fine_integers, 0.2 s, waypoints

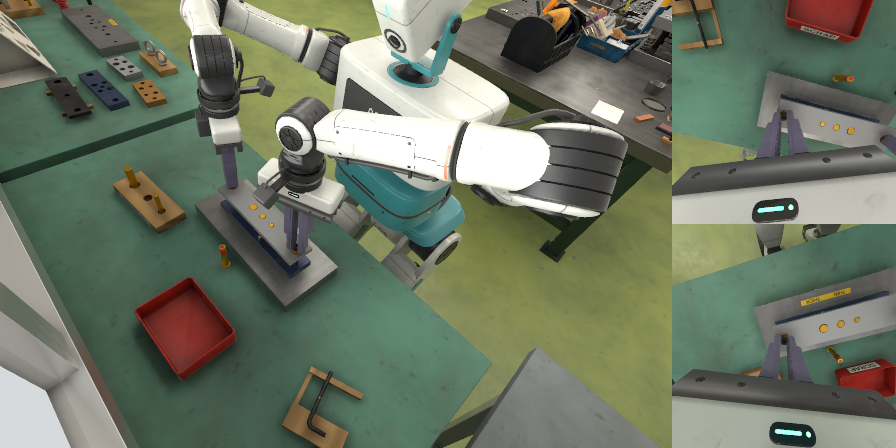R 405 -139 112, 0 0 -100, 33 94 0, 12. L 388 80 112, 0 0 -100, 46 -89 0, 12. Base. Camera 631 392 647, -48 -44 -76, -77 63 12
40492,-13939,11199,-5291,-30966,-22,1201,38762,7961,11165,-30516,-7416,-63,1164,0,0,0

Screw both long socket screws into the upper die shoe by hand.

40502,-13919,11202,-18918,-25089,-18,0,38859,7967,11128,-30542,7412,17,0,40,23,5
